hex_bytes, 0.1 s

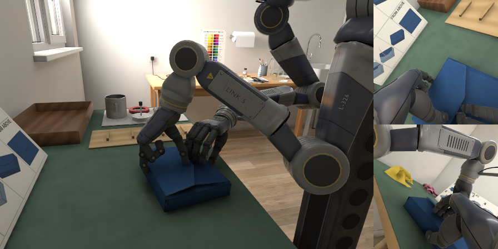R 52 281 524, -33 78 -53, -42 -63 -66, 44, tips 15 17 124, 21 76 125, 4 77 125, -13 77 122, -28 79 109. L -41 266 486, 29 96 -1, 96 -29 -1, 52, tips 15 -4 126, 14 -97 125, 6 -45 65, -10 -42 58, -22 -41 53. Base. Camera 317, 1 33 94, 100 -2 0

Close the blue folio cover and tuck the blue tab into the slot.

800800800800800800B178008008008008008008008008008008008008008008007FA7F68078327FD7F7A127FF7E6804800817808800800800800800800800800800800800800
